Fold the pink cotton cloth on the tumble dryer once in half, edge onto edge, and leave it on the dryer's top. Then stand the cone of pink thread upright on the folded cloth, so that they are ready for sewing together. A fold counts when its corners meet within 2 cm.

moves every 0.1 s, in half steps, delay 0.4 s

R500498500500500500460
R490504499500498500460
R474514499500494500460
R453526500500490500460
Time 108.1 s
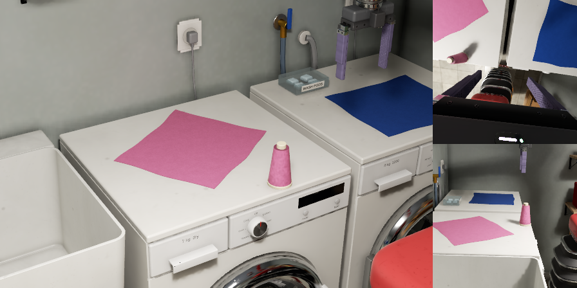C529 R597683667500600500586500551128

R436536501500486500460
R421542501500484500467
R414546500500484500500
R410550502501482502500
R410550502501482502500
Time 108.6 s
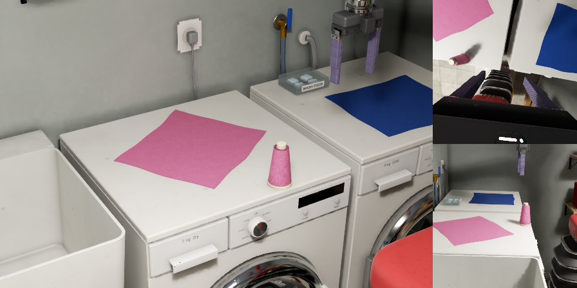C529 R590687667500600500583500556103

R412550501501482502500
R412550501499482503500
R411550500499482503500
R409548501501480502500
R410548502501480502500
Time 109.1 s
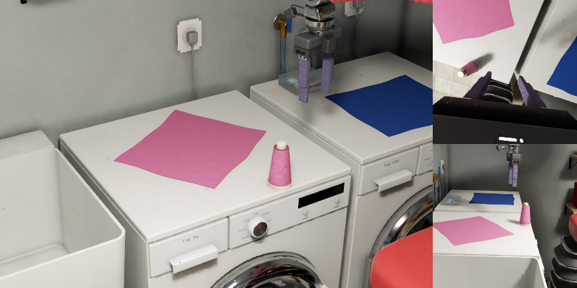C529 R566701668501600500573500569075

R412550501500482500500
R412550501501482502500
R412550501501482502500
R415552502501482502500
R417558501501482502500
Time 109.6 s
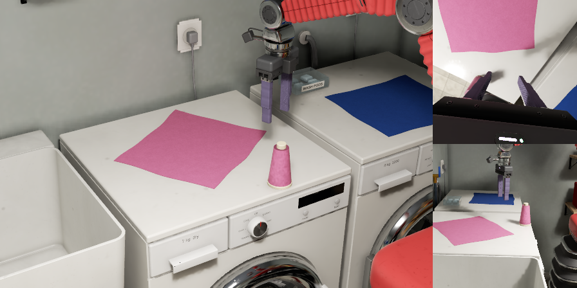C529 R542715668500600500559500581075

R431562502501486502500
R449564500
R469554500499498503500
R486538499
R496520500
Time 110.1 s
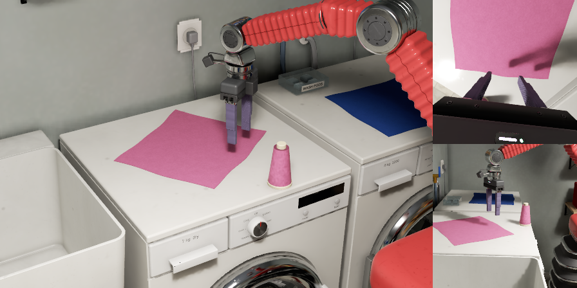C529 R518730668501600500545500589075

R500506500
hold
hold
hold
hold
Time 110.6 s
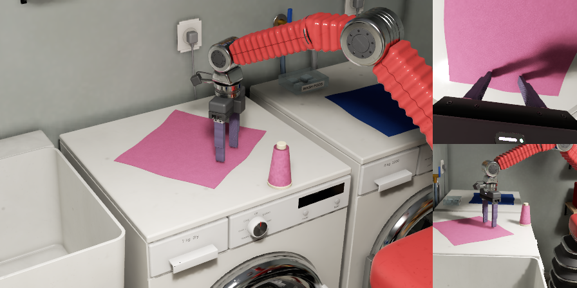C529 R512742669500600500543500590075

hold
R501496497
hold
R500496500
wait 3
R502502499
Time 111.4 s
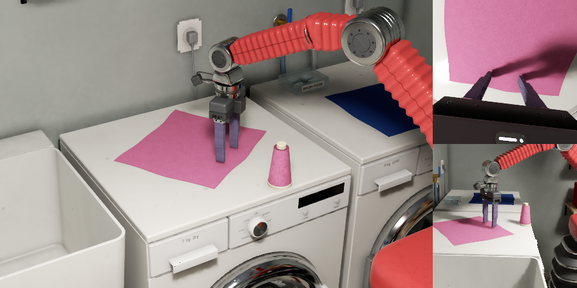C529 R513742668500600500543500590075

R502506499502500499500
R502510499
R501510497
R500510500
R500498500
hold
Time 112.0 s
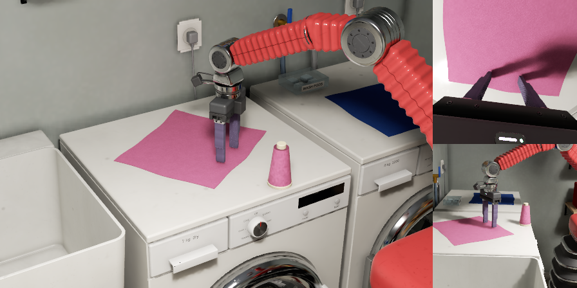C529 R513742669500600500543500590075

hold
hold
hold
hold
R502500499
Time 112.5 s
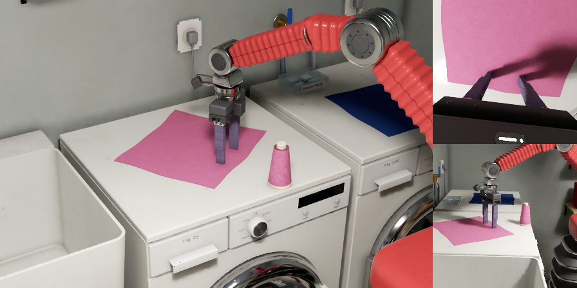C529 R513743668500600500543500590075

R503502498499500498500
R514502492
R528502485
R540502481
R543502479
R543502479500498500500
R545502478
R545502478
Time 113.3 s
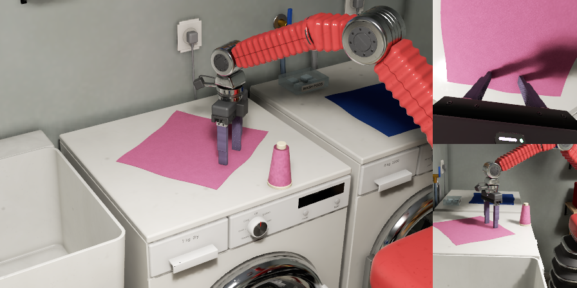C529 R515744667500600500543500590075

R543502479
R536502483
R525498487
R513484495
R503468505
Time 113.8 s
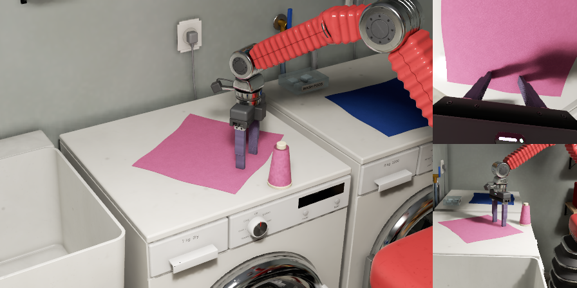C529 R527744662500600500543500590075

R499456529
R496458556500500500461
R492476577498500501500
R490490592
R490498597498500501500
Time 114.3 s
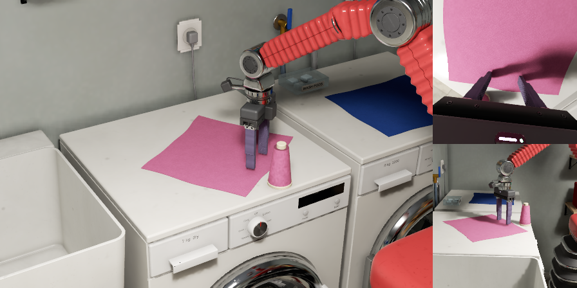C529 R532741660500600500543500590075

R490498597498500501500
R490498597498500501500
R489498595
R491504587499502503500
R492510577
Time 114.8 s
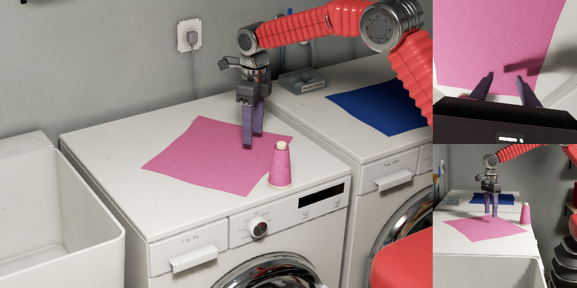C529 R530735681500600498543502590060

R494518552
R498524524
R500514507
R498502501
hold
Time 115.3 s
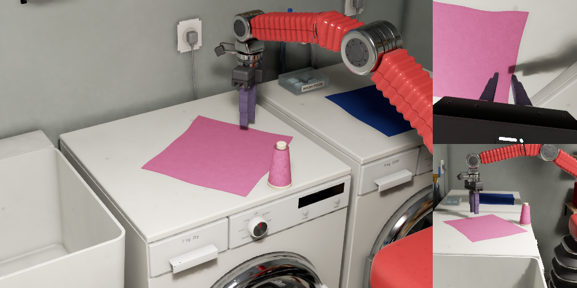C529 R527736705499600496543504590036

hold
hold
R501500502
R502502503
R502502503
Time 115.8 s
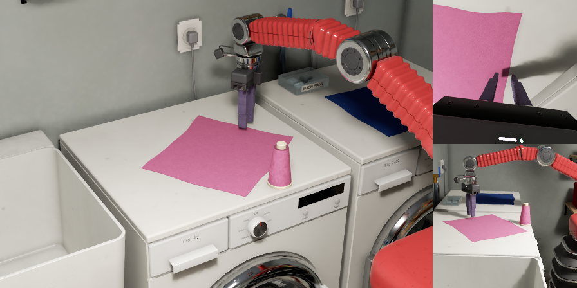C529 R527740708498600496543504590036

R502502503
R503504501
R502508499
R500508500
R500510500
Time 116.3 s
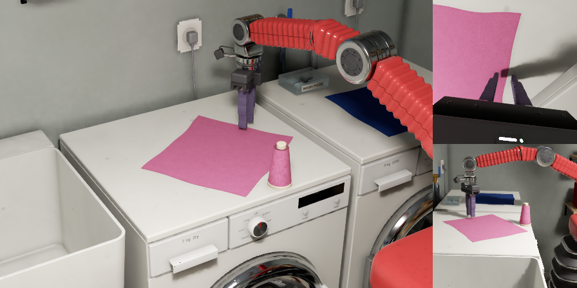C529 R527741709498600496543504590036

R500508500
R502508499
R500498500
hold
R502498499
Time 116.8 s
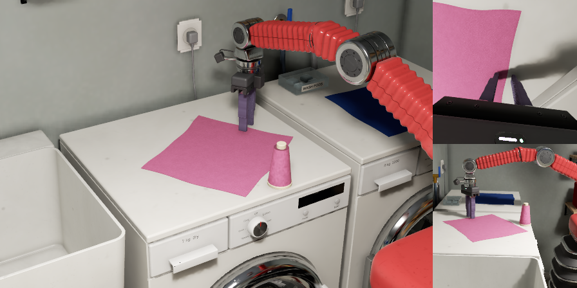C529 R527744709498600496543504590036

hold
hold
hold
R499502498
R499506498500498500474
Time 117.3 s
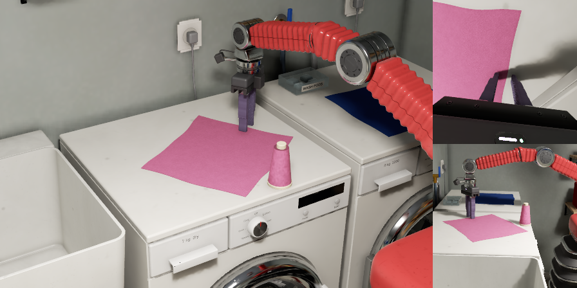C529 R527744709498600496543504590036

hold
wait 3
R503506501
hold
hold
hold
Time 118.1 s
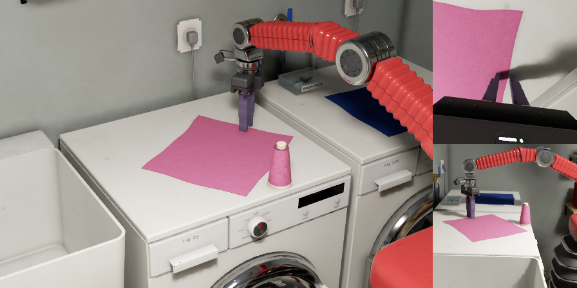C529 R527744709498600496543504590024

hold
R501500497501502497494
R501492497501502497494
R501484497500502500495
R502476499
R499474498
R498476497500500500495
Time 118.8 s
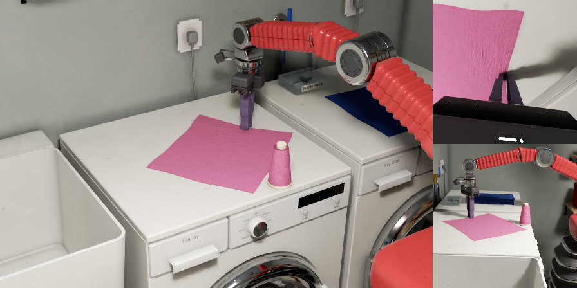C529 R527743709499600496543504590011

R499480494
R500488496
R499494498
hold
hold
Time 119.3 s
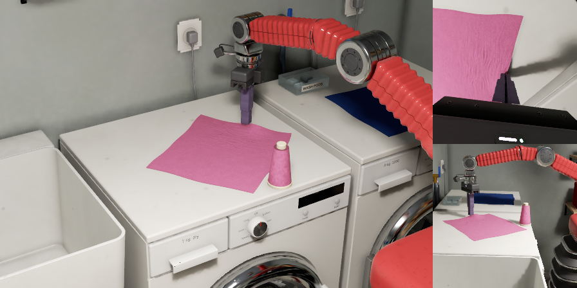C529 R527739709499600496544504590003

R497498511500496500536
R496502521501490502500
R496510521501490502500
R498512515500492500500
R498510508
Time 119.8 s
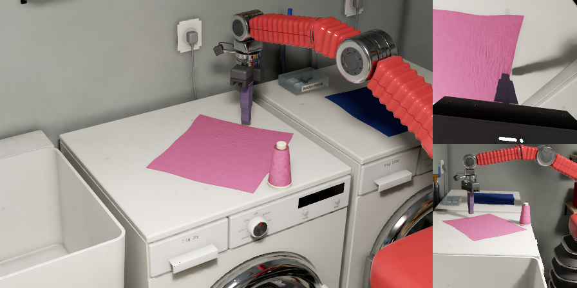C529 R527737708499600496544504590000

R499502503
R500496500501500502500
hold
hold
hold
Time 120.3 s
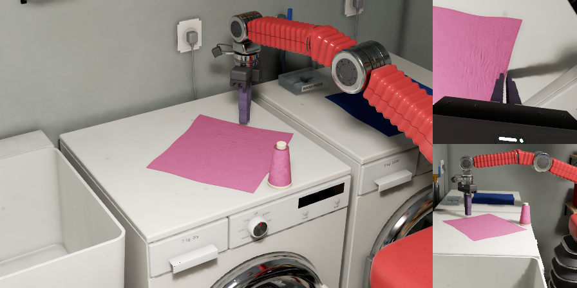C529 R526740713499600496537504593012

R502498499
R501500497
R500500496
R500502496499500498500
R498502497
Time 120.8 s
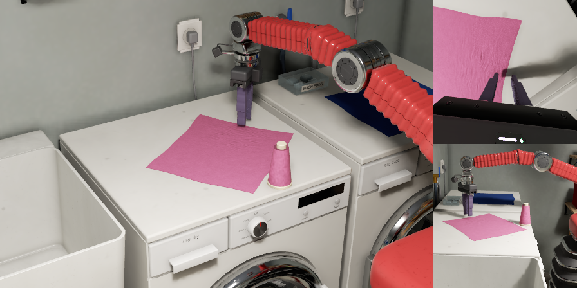C529 R526740713498600496537504593036

R499506498
R499506498
R502508499
R502508499
R502508499
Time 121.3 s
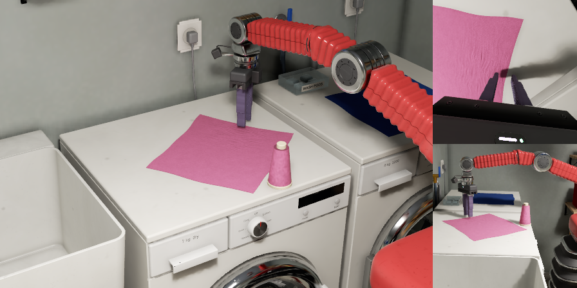C529 R526741712499600496537504593036

R499510498
R500498500
hold
hold
hold
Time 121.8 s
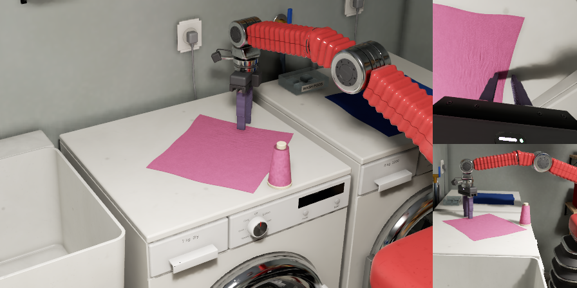C529 R526744712499600496537504593036

hold
hold
R499502498
R499504498500500500475
R499506498
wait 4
R503506501
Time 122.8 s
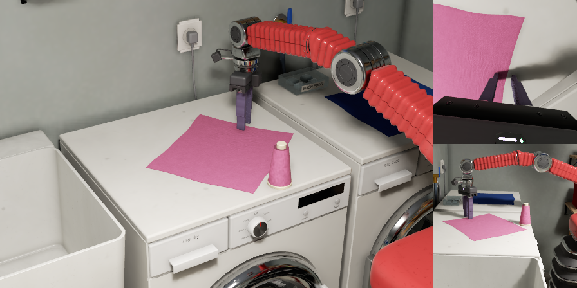C529 R526744712499600496537504593036

hold
hold
hold
R503500498502500499493
R503492498502500499493
R502484499502500499494
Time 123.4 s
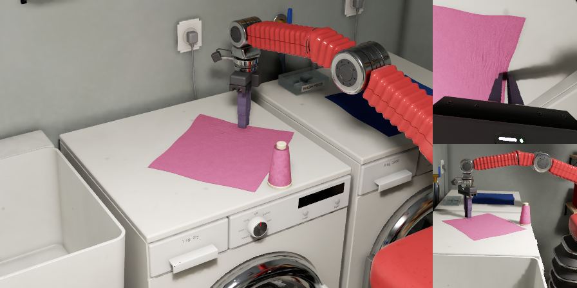C529 R525744712498600496537504593013

R500476500499500498492
R498474497
R499478494500500500500
R499478494
R500482496
R500488496
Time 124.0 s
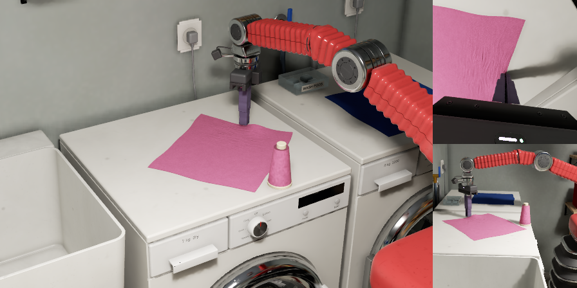C529 R526741712499600497537503593002

hold
hold
R505502509500500500536
R509506515
R510512513
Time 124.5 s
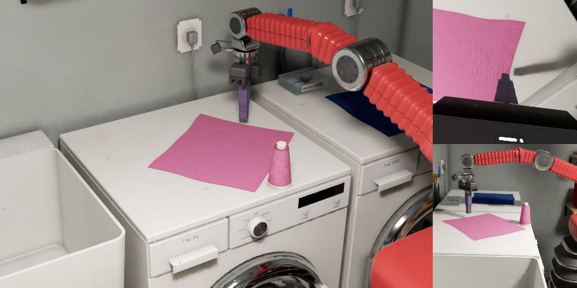C529 R525737711499600497537503593000

R506516506
R502510503
hold
hold
hold
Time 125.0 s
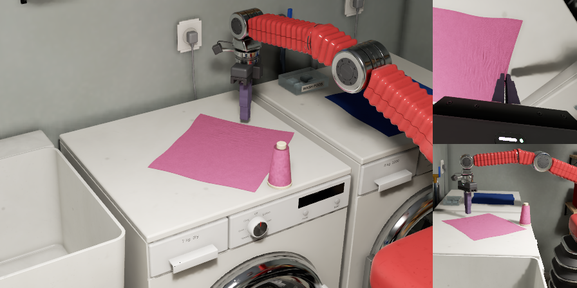C529 R527738713499600496537504593008

R502498499
hold
hold
hold
R499498498499498503500
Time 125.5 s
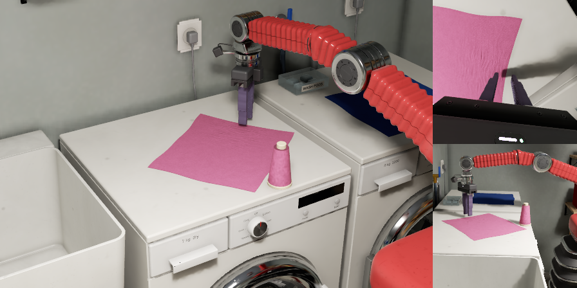C529 R527740714499600497537504593036

R498502497
R500506496
R501508497
R500508500
R500510500
R499508498
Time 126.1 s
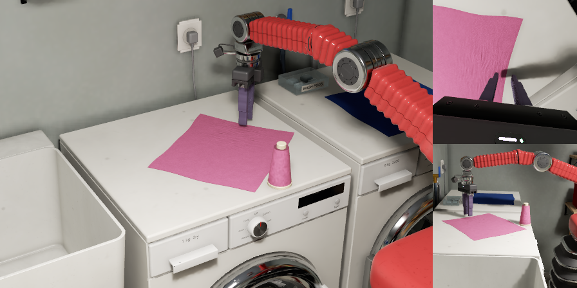C529 R527741713498600496537504593036

R501508497
R500498500
hold
hold
hold
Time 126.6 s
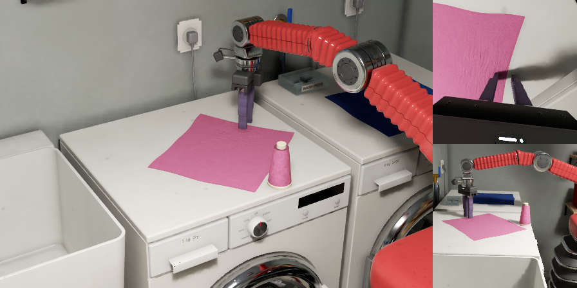C529 R527744713498600496537504593036

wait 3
R502502499
R502504499500500500475
R502506499
hold
hold
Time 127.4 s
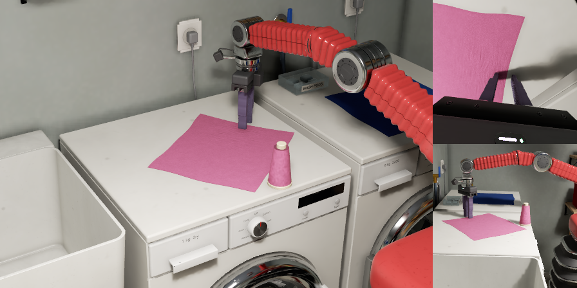C529 R527744713498600496537504593036

hold
hold
hold
hold
hold
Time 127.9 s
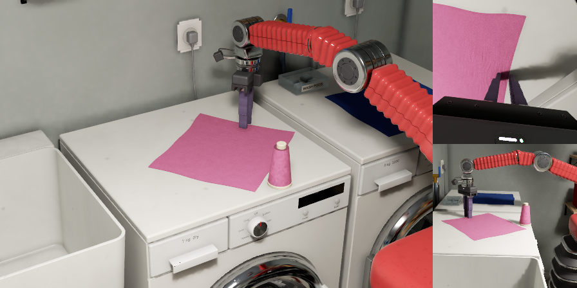C529 R527744713498600496537505593020

hold
R499504498500500500494
R498502497500500500494
R498496497500500500494
R501490497
R502486499500500500495
R500484500
R499482498
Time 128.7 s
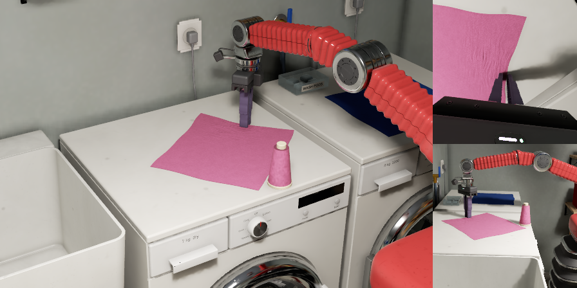C529 R527743713498600496537504593012

R501486497
R502492499
hold
hold
R501500506498498501536
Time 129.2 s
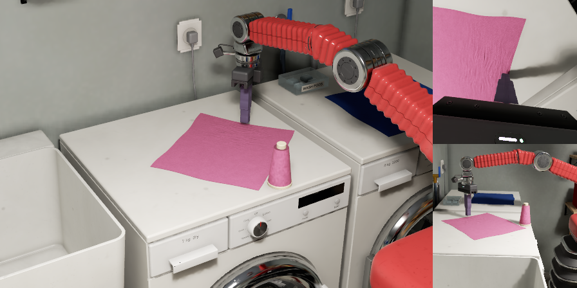C529 R527740713498600496537504593000

R503502512496496500500
hold
hold
hold
R500498500
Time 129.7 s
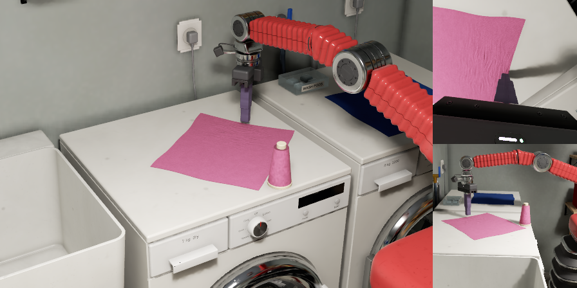C529 R527740714498600495536505593000

hold
hold
hold
hold
R502500499
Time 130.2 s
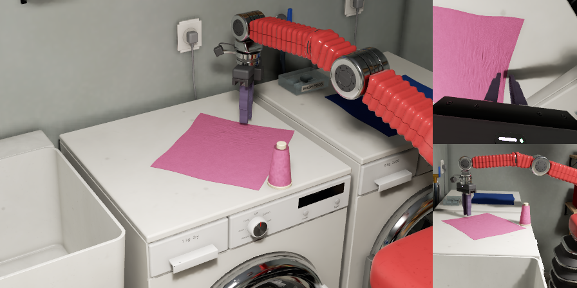C529 R527740715498600494535506594028

R501504497
R499506498498500501500
R499506498
R502508499
R500508500
R500508500
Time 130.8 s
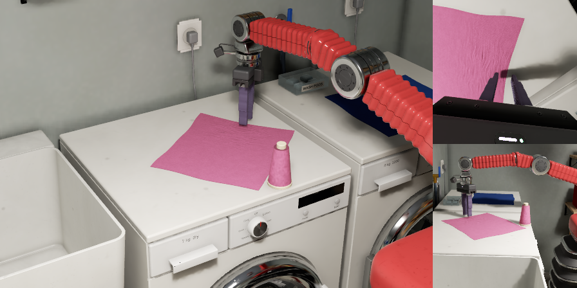C529 R527741715498600494535506593036

R500498500
hold
hold
hold
hold
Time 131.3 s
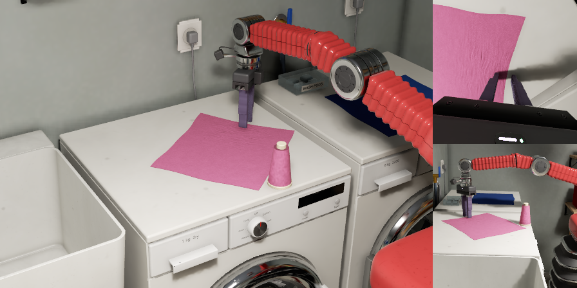C529 R527743715498600494535507593036

hold
hold
R502502499
R502504499500500500476
R502506499
R501506497500500500500
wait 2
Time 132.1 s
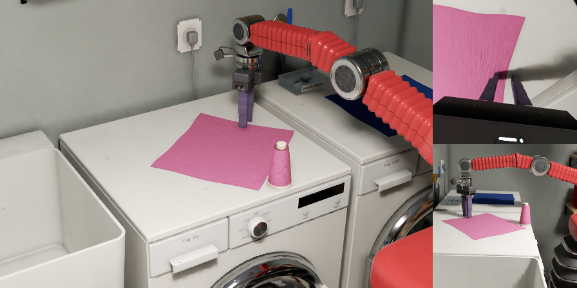C529 R527743715497600494535507593036

hold
hold
hold
hold
hold
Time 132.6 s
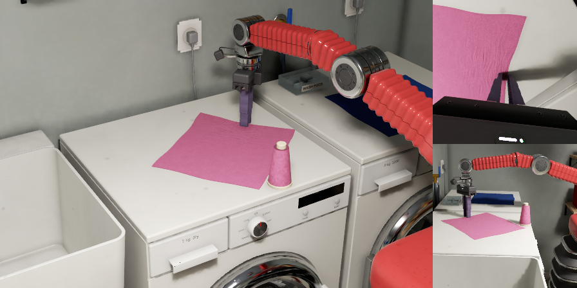C529 R527744715497600494535506594014

R502498499499500498493
R502492499499500498493
R500486500500500500494
R500480500500500500494
R500480500
R499480498500500500495
R500480496
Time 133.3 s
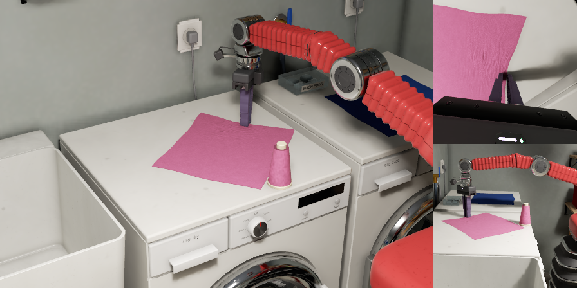C529 R527743715498600493535507593012

R499480494
R499482494
R499484494
R500486496
R500488496
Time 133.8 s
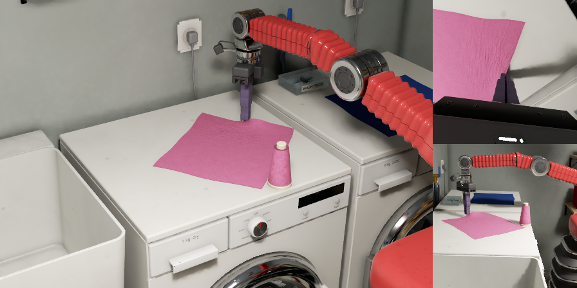C529 R527739714498600493535507593002

hold
hold
hold
R499474494499498505500
R494450483497496511500
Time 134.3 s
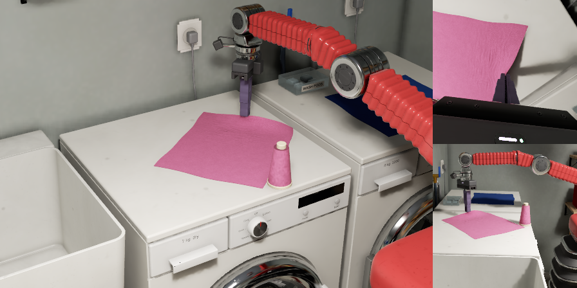C529 R526735713498600493535507593002

R485436463496498509500
R477440442495498503500
R472446426493498500500
R472454419492500498500
R472466421495500496500
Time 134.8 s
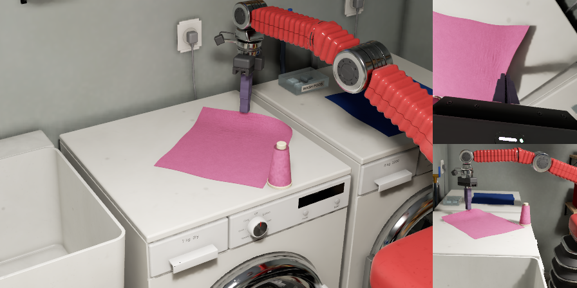C529 R526730711494600492533509594002

R483480452
R495492484
hold
R502498499500500500540
R499508491502500499540
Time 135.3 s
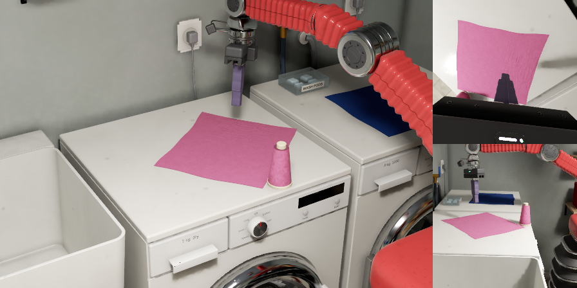C529 R519717693494599488533514594000

R495520480506502499540
R494532471508502498540
R495538468507502496540
R493544469509502495540
R494546471510502497540
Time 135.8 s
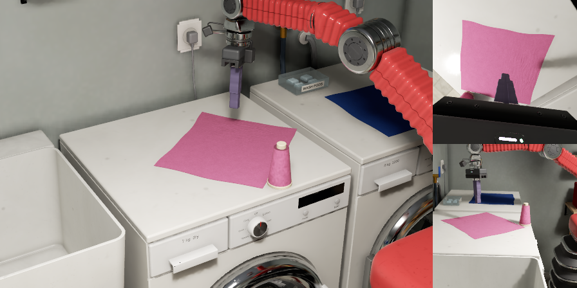C529 R518718689495599488533513594001

R496550477510504497540
R498550485508504498540
R499544491505502497540
R501534497503500498540
R501520497
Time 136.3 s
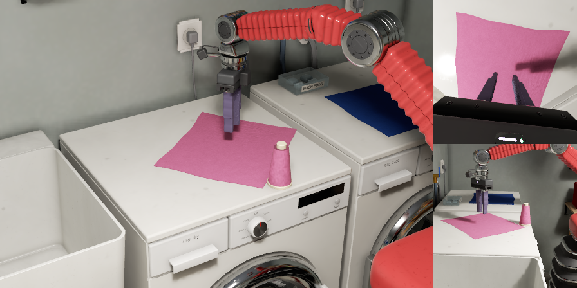C529 R516731682498600496535504593046

hold
hold
hold
hold
R501500502
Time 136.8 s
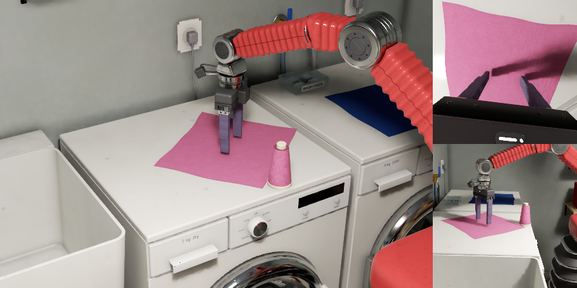C529 R516741680500600500537500593091

R501506502
R500510500
R499508498
R500508500
R500508500
R500510500
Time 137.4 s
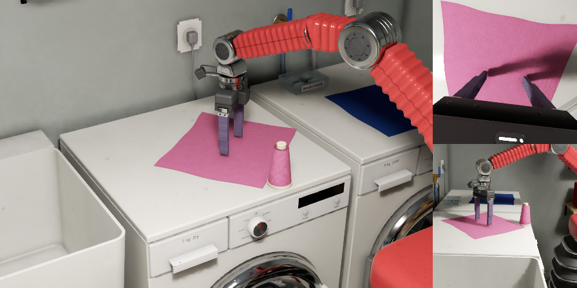C529 R516742680500600500537500593100

R500498500
hold
hold
hold
hold
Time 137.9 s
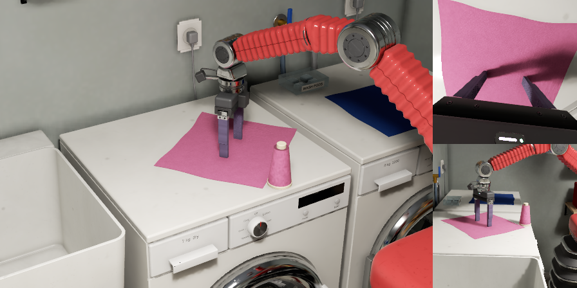C529 R516744680500600500537500593099

hold
R502500499501500502500
R501502497
R498502497500504500500
R496502493500506500500
R492502491500510500500
R490502487500514500500
R488502484500516500500
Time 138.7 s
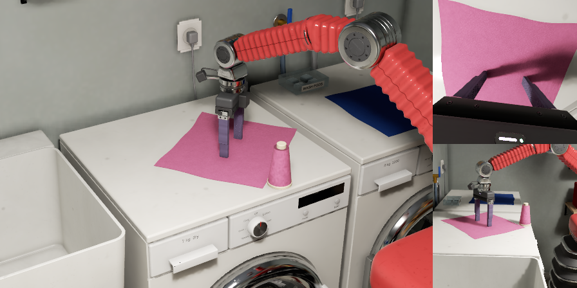C529 R516744680499600500537500593099

R487502482500518500500
R484502481500518500500
R484502481500518500500
R485502483500518500500
R486502485500516500500
